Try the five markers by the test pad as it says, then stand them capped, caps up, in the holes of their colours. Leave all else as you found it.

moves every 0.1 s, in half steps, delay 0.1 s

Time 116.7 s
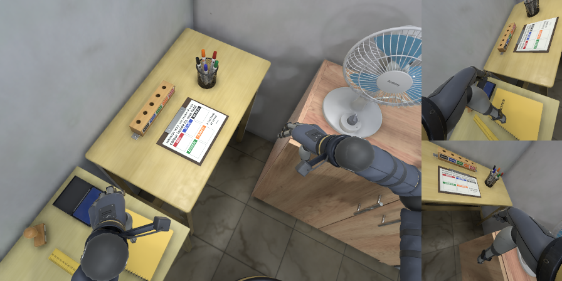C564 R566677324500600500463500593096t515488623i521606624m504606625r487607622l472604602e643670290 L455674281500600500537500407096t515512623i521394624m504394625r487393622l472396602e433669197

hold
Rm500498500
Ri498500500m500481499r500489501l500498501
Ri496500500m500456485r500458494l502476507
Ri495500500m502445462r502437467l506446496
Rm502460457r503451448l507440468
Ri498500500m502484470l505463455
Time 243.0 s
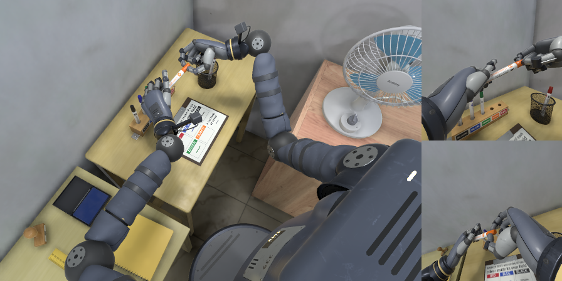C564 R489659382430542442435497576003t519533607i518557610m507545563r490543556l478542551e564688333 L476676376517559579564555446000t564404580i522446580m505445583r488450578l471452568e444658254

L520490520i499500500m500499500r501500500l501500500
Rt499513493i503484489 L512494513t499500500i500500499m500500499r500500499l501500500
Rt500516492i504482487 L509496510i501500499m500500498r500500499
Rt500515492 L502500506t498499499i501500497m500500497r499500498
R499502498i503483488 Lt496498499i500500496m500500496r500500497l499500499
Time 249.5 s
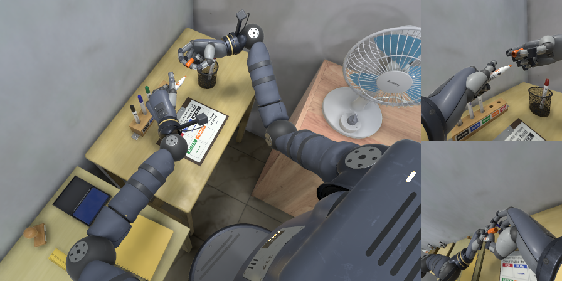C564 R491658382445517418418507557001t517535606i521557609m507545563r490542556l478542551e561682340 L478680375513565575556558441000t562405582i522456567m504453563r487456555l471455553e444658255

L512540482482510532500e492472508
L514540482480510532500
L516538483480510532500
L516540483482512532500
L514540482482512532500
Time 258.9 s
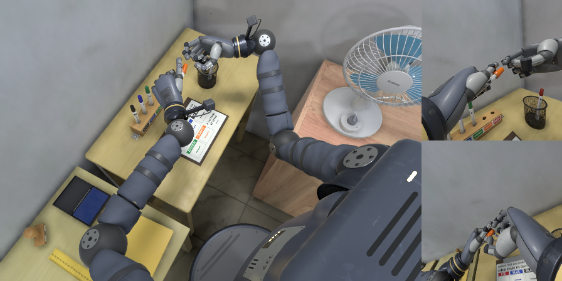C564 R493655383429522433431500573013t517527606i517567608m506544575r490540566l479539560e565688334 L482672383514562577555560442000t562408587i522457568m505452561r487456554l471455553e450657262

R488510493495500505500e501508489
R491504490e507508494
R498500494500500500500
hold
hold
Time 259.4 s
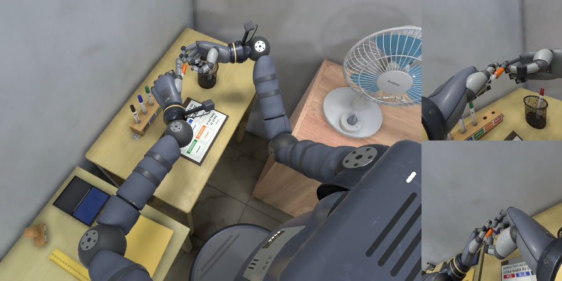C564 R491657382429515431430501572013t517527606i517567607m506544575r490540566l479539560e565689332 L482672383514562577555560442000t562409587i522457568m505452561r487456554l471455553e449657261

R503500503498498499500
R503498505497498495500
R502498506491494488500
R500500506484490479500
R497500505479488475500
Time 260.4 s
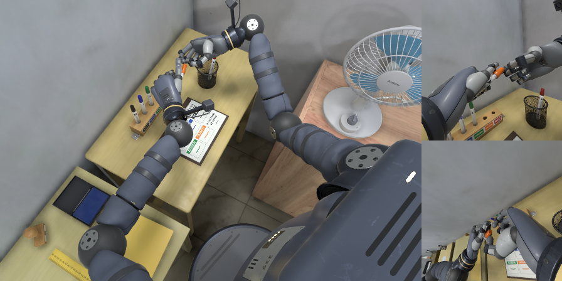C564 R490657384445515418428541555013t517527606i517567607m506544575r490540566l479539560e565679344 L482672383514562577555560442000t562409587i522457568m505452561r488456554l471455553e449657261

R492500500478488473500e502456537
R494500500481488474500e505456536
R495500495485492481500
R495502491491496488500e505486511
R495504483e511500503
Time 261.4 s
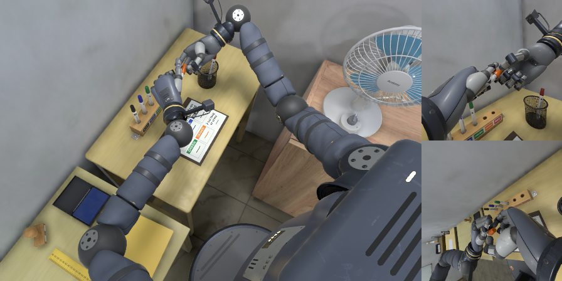C564 R488659379458510410435566538013t517527606i517567607m506544575r490540566l479539560e568670353 L482672383514562577555560442000t562409587i522457568m505452561r487456554l471455553e449657261

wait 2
Rt500504500i500496500
R499500498t500505500
Ri500495500
Ri501495500
Rt500501500i501495500
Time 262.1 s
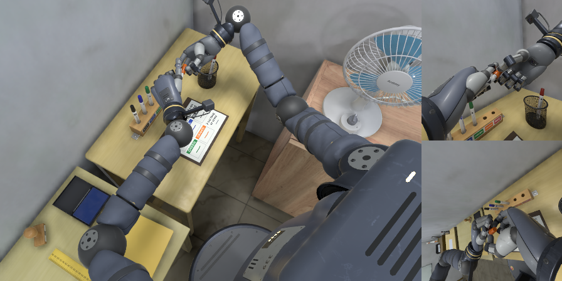C564 R488659378458510410435566538007t517531607i518563608m506544575r490540566l479539560e568670353 L482672383514562577555560442000t562409587i522457568m505452561r487456554l471455553e449657261

Rt500502500i501495500
Rt500503500i499500500
R500498500t500501498i500497498m500500499l500500499
R501498502t501503497i501494496m500500497r500500497l500500497
R501498504t501505496i502491495
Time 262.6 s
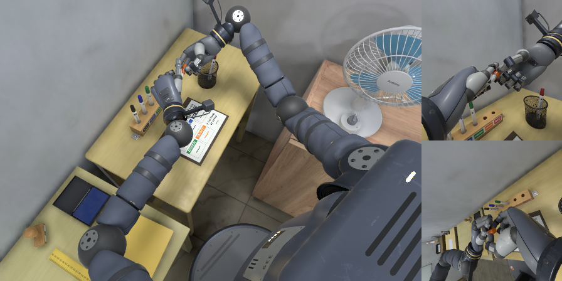C564 R488659378458510410435566538004t517533607i518561608m506544574r490540566l479539560e568670353 L482672383514562577555560442000t563409587i522457568m505452561r487456554l471455553e449657261

R505494509t501505498m500500497r500500497l501500497
R508492514i501492497m500500497r500500497l501501498
R509492518t500502500i501495498m500500497l501501498
R509494518m500500497r500500497l500500498
R507494517t499503499m500500497l500500498
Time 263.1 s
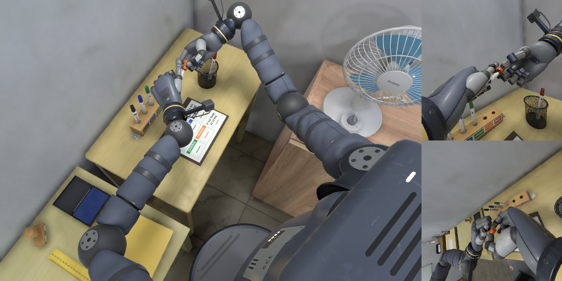C564 R489658381458510410435566538002t518534606i518558608m506544569r490540561l479540555e568668354 L482672383514562577555560442000t563409587i522457568m505452561r487456554l471455553e449657261

R505494511m500500497r500501497l500500498
R503498505
Rm500500497r500501498l500501498
hold
hold
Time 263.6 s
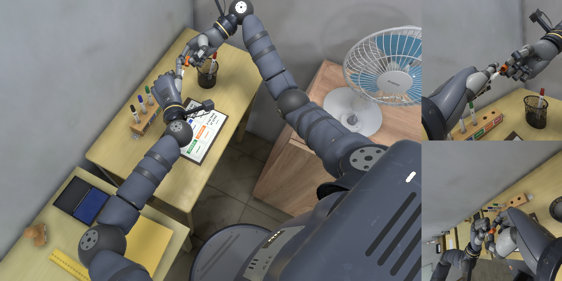C564 R490657384458510410435566538002t518534606i519558608m506544565r490541558l479540553e568666356 L482672383514562577555560442000t563409587i522457568m505452561r487456554l471455553e449657261

R501498504m500501499r499501499l500501499
R506496507502500499500
R515498502508500500500
R521502494516500500500r500501499
R530508482526498497500e547514496
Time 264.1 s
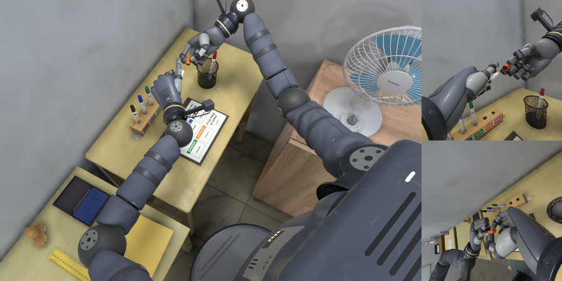C564 R492656385458512410435565539003t518534606i519558608m506545563r490542556l478542551e569665356 L482672383514562577555560442000t563409587i522457568m505452561r487456554l471455553e449657261

R535514470534496497500e567516495
R537518459536496497500e570520490
R534520458536496497500
R530522463538496496500i500495497r500501500
R521526472538496496500t501504498i501494497
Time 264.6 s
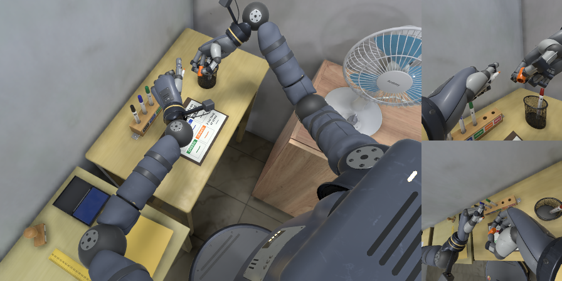C564 R501661377461540417435552556003t518534606i519558608m506545563r490543556l478542551e584670354 L482672383514562577555560442000t563409587i522457568m505452561r487456554l471455553e449657261

R509534485536496497500
R494544500536496497500
R484550509538496496500
R481552513538496496500t500505498i500494496
R481552513539498498500t500506497i501493496
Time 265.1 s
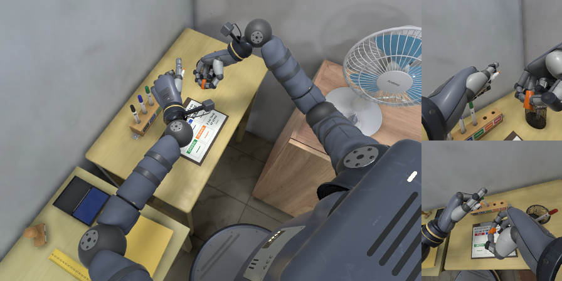C564 R502673375466568435435532568003t518534606i519558608m506545563r490543556l478542551e592674350 L482672383514562577555560442000t563409587i522457568m505452561r487456554l471455553e449657261

R480554511539498498500
R480554511538498496500
R478554512538498496500
R478554512538496496500
R480554511536496497500
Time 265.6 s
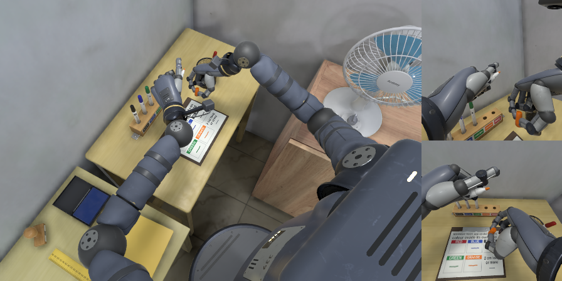C564 R497688380470587462433509574003t518534606i519558608m506545563r490543556l478542551e593677347 L482672383514562577555560442000t563409587i522457568m505452561r487456554l471455553e449657261

R482554511534498497500
R484556510532498498500
R488558507524498498500
R493558504515500500500
R496550501508500500500
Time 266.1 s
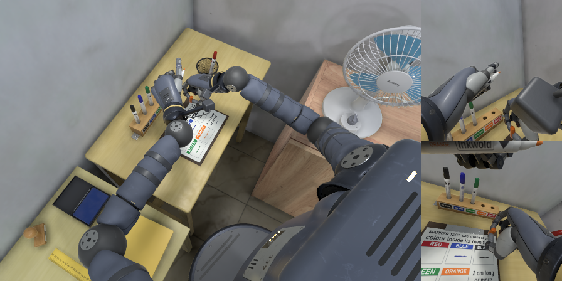C564 R492703384473596489431489572003t518534606i519558608m506545563r490543556l478542551e594682342 L482672383514562577555560442000t563409587i522457568m505452561r487456554l471455553e449657261

R500540500
R500524500
R500514500
hold
hold
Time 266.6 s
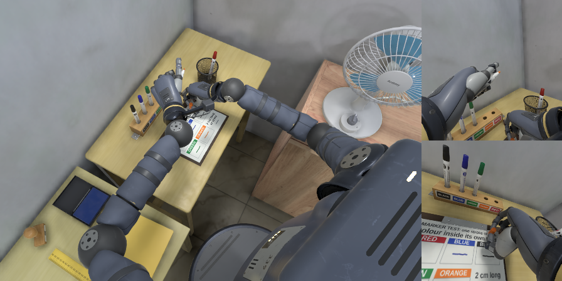C564 R492713384473596492431486571003t518534606i519558608m506545563r490543556l478542551e594685339 L482672383514562577555560442000t563409587i522457568m505452561r487456554l471455553e449657261

hold
R501504498498500501500
R503508497496500501500
R506514498494500502500
R506518498494500502500
R506516498494500502500
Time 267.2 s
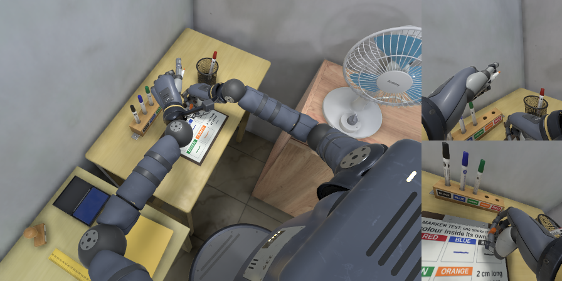C564 R492715384473596490431488571003t518534606i519558608m506545563r490543556l478542551e595685338 L482672383514562577555560442000t563409587i522457568m505452561r487456554l471455553e449657261

R504512499
hold
hold
hold
R500500500t500503499i500496498
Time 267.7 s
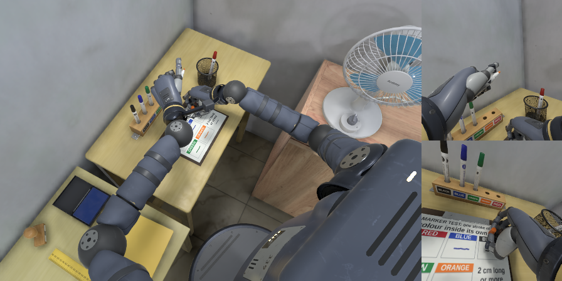C564 R493717384472595487431489572003t518534606i519558608m506545563r490543556l478542551e595685337 L482672383514562577555560442000t563409587i522457568m505452561r487456554l471455553e449657261

Rt501500500i500499500
R500494500t500498500i500502500
R500484500t500497501i500503500
R500470500t500495501i500504499
R500458500498500501500t499496500i499505500m500499503r500499502l500499501
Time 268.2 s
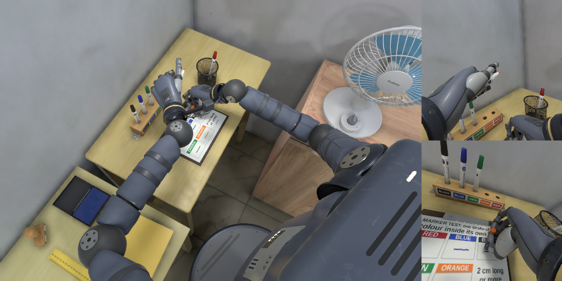C564 R493715384472595487431489572006t518531607i519560608m506545563r490543556l478542551e595685338 L482672383514562577555560442000t563409587i522457568m505452561r487456554l471455553e449657261

R504450499492502502500t499498499m500500506r500496504l500500503
R507444496485504506500m500500506r500499505l500499503
R512442491477506508500i499501500m500500506r500499503l501498506
R516440490470506510500m500499505r500500502
R518440489466508511500m500499504r500500502l500500503
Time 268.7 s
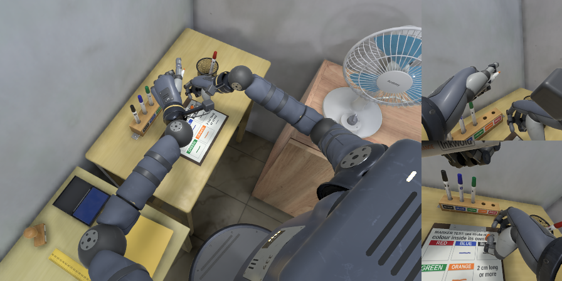C564 R495701382467591476434496575011t517528606i518565608m506544571r490541561l478540556e596682341 L482672383514562577555560442000t563409587i522457568m505452561r487456554l471455553e449657261

R517440487464508514500r500500502l500500502
R517442487464510514500r500500502
R517442487464510512500r500500502
R517440487464508512500r500500502
R517440487464508514500r500500502
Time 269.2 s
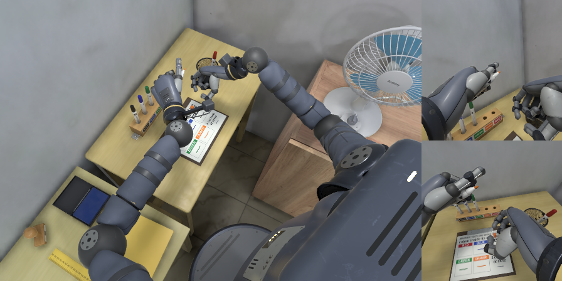C564 R499684378454575452440514579011t517528606i518565608m506543574r490541564l478539559e599680343 L482672383514562577555560442000t563409587i522457568m505452561r487456554l471455553e449657261

R519442487466508513500
R517444487466508511500
R512448491464508512500
R505452497464510514500
R490462509464510514500
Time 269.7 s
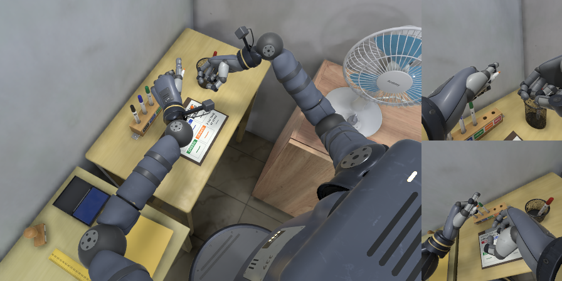C564 R503668374442550436444533576011t517528606i518565608m506543574r490541566l478539559e599679344 L482672383514562577555560442000t563409587i522457568m505452561r487456554l471455553e449657261

R476470519464508514500
R468478527466508511500
R463482531466510511500
R461484531466510513500
R464484526468508513500
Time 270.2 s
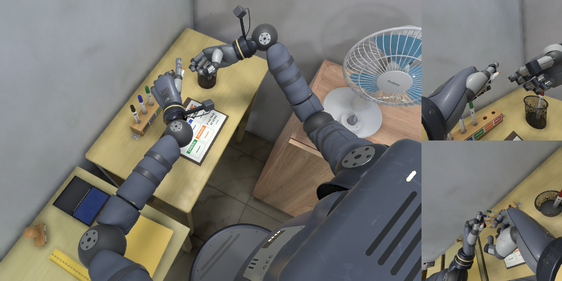C564 R495660380432520430445550567011t517528606i518565608m506543574r490541566l478539559e591679345 L482672383514562577555560442000t563409587i522457568m505452561r487456554l471455553e449657261

R469488515475506509500
R476494504483506505500
R485500498490504503500
hold
R499502496
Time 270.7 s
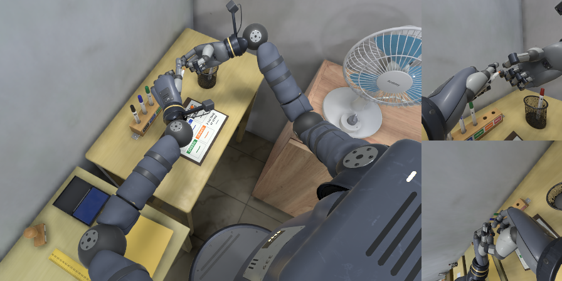C564 R489658383428503431445558560011t517528606i518565608m506543574r490541566l478539559e583680345 L482672383514562577555560442000t563409587i522457568m505452561r487456554l471455553e449657261

hold
hold
hold
R499500496
R495502491
R494504485
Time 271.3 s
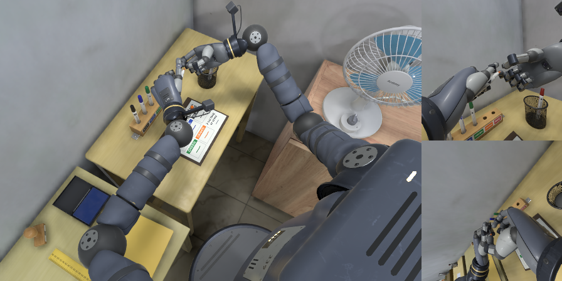C564 R488658382428504431445558560011t517528606i518565608m506543574r490541566l478539559e583680345 L482672383514562577555560442000t563409587i522457568m505452561r487456554l471455553e449657261

R491506482
R490506480
R490506480
R493504483
R494502487
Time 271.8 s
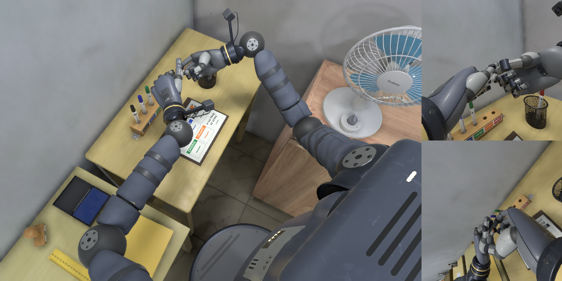C564 R486660377428504431445558560011t517528606i518565608m506543574r490541566l478539559e583682343 L482672383514562577555560442000t563409587i522457568m505452561r487456554l471455553e449657261

R496502493
hold
R500500500
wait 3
Rt500505501i500495500
hold
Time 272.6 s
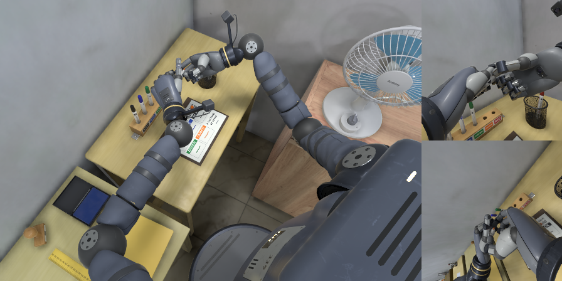C564 R486660376428504431445558560011t517529606i518565608m506543574r490541566l478539559e583683342 L482672383514562577555560442000t563409587i522457568m505452561r487456554l471455553e449657261

Rt500504500i501495500
Ri501495500
Rt500503499i500499499
Ri500500499
Rt501504500 L502500499
Rt501504500
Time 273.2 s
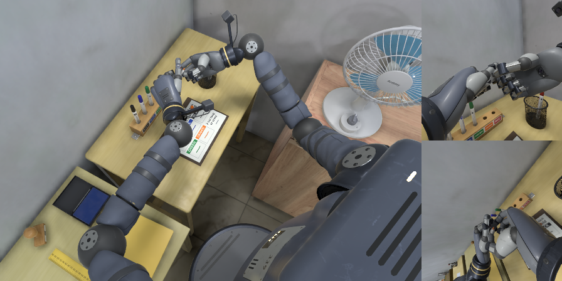C564 R486660376428504431445558560004t517533606i518560608m506543574r490541566l478539559e583683342 L482672383514562577555560442000t562409587i522457568m505452561r487456554l471455553e449657261

Rt501504500
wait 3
Rt501499500
Rt501502498i500496498
Rt502507495i502492496m500500497r500500497l501500498
Rt502513493i502488494
Rt503514493i503487493m500500497r500500497l501500497
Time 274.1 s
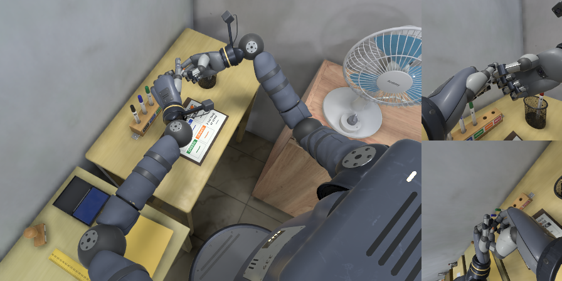C564 R486660376428504431445558560001t517535606i519559607m506543572r490541564l479539558e583683342 L482672383514562577556560442000t562408587i522457568m505452561r487456554l471455553e449657261

R499498502i503486492m500500497r500500497
Rt502514492m500500497l500500498
R501500504t503515492i499486491m500500497r500500497l500500498
Rm500500497l500501498
R499500502m500500497r500501497l500501498
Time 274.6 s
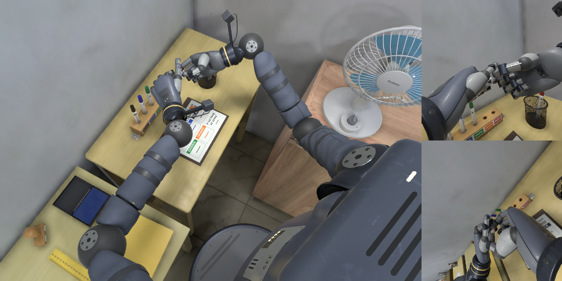C564 R486660376428503431445558560001t516535606i518559608m506543567r490540560l479540554e583683342 L482672383514562577556560442000t562408587i522457568m505452561r487456554l471455553e449657261

hold
Rm500501498r500501498l500501498
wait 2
Rm500501498r499501499l500501499 Lt504497493i501489511m500496518r500498515l500498513
Lt505497492i501466532m500481542r500483540l499488532
Lt504497492i500462532m500481537r500477542l499486530
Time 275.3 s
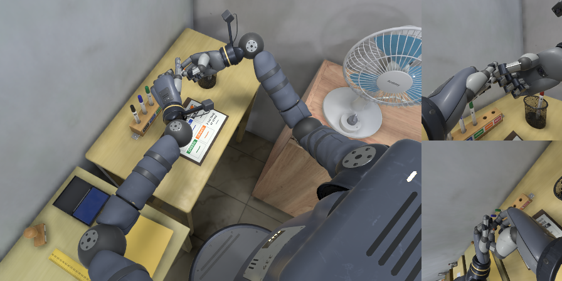C564 R486660377428503431445558560002t516535607i518559608m506545563r490542556l478542551e583683342 L482672383514562577555560442000t564406583i523451575m505452572r488456563l471455560e449657261

Rt503512493i502490494r500501499 L499500498t501498495i500482516
Rt502507496i501494497 L496498493t500498497i501500501m500489506l499493504
L493498488i500507498e487494491
L488500478t499500501i500504499
R500498500501500502500 L485502469t499501503m500499501
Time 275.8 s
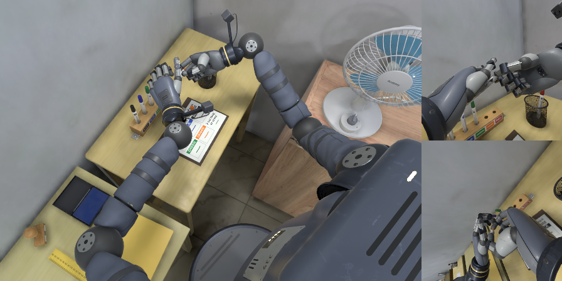C564 R486660377428503431445558560002t518535607i518559608m506545562r490543556l478542551e583683342 L481672381514562577555560442000t566403576i523430599m505429604r487433599l470440585e448656260

R502498499503500505500 L480508458
R502500501508502508500 L477512452
R501498504516504514500 L473518451501500498500e471512454
R501498504522504521500 L470524456502498493500e478516456
R503498505525504524500 L463534469505494488500e490530455
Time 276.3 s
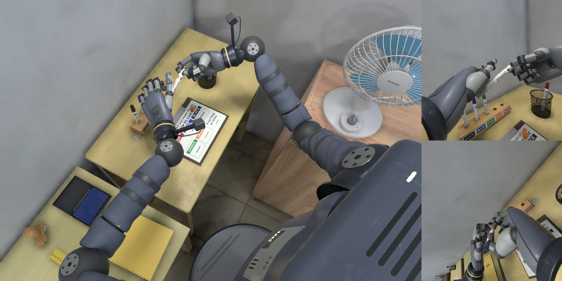C564 R486659377426503432441547566002t518535607i518559608m506545562r490543556l478542551e583685340 L475675370514561578556560443000t565404579i522431599m505428605r487433599l470440585e441659250

R504496507528506526500 L457542480508492483500e502540460
R502498506528506526500 L459544486507492481500
R502498506528506526500 L466534490507494486500
R503498505526504526500 L482520494504496493500
R503498505525504522500
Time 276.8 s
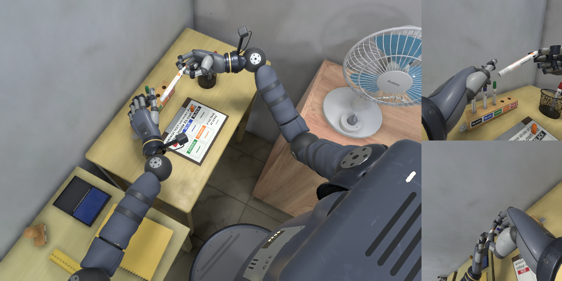C564 R486659379423502437437514577002t518535607i518559608m506545562r490543556l478542551e582690333 L466685365517554582567555450000t565404579i522431599m505429605r487433599l470440585e441668240

R503498505519504518500
R501498502511502511500
R501500502505502505500
hold
hold
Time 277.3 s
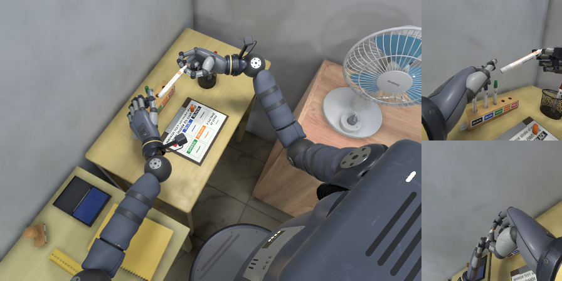C564 R487658380421501439439497579002t518535607i518559608m506545562r490543556l478542551e579693329 L465685365517554582567555450000t565404579i522431599m505429605r487433599l470440585e441669240

hold
hold
L513490517501502498500i500508492m500509492r500509492l501507493
L528480534501506498500i500509491m500511490r500510490l501508492
L541472547503508497500i500509490m500510489r500509490l501507492e519486547
L545470552504508499500i500507490m500507489r501507489l500505491e522484552
